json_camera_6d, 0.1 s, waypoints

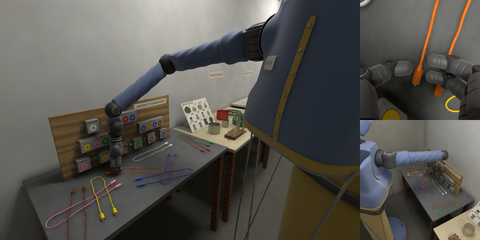R -372 288 1061, -5 95 30, 18 30 -94, 21, tips 0 -23 159, 15 21 160, -15 21 160. Base. Camera 610, 0 -95 -31
{"arm": {"position": [-0.372, 0.288, 1.061], "rotation": [0.982, -0.010, 0.188, 0.182, 0.303, -0.935], "gripper": 0.021, "thumb": [0.000, -0.023, 0.159], "index": [0.015, 0.021, 0.160], "middle": [-0.015, 0.021, 0.160]}, "base": [0.000, 0.000, 0.000]}

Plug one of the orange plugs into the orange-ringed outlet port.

{"arm": {"position": [-0.373, 0.291, 1.062], "rotation": [0.983, -0.003, 0.183, 0.176, 0.301, -0.937], "gripper": 0.022, "thumb": [0.000, -0.023, 0.158], "index": [0.015, 0.022, 0.160], "middle": [-0.015, 0.022, 0.160]}, "base": [0.000, 0.000, 0.000]}
